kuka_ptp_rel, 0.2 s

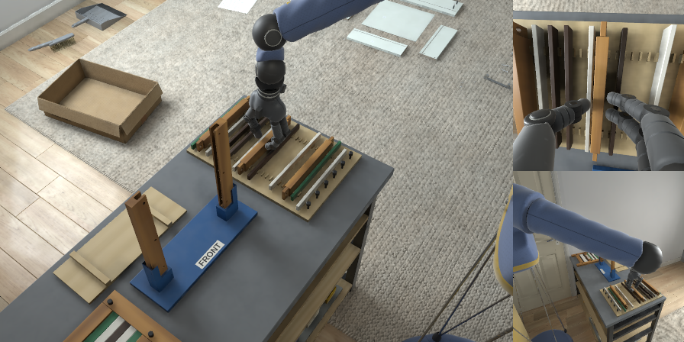R joints 62 37 -89 80 -66 -21 -45, 799 -232 61, 8 -1 -100, -99 13 -8, 26, tips 0 -25 176, 15 23 178, -15 23 178. Torso joints 920. Base. Camera 262 712 1189, 33 -55 -76, -87 -49 -2

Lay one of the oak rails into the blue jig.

PTP_REL {A1 -0.37, A2 -0.20, A3 -0.11, A4 -0.51, A5 0.84, A6 -0.20, A7 -0.51}
GRIP(19.2)
SET_thumb({thumb_x 0.0, thumb_y 4.2, thumb_z 0.0})
SET_index({index_x 0.0, index_y -3.9, index_z 0.7})
SET_middle({middle_x 0.0, middle_y -3.5, middle_z 0.7})
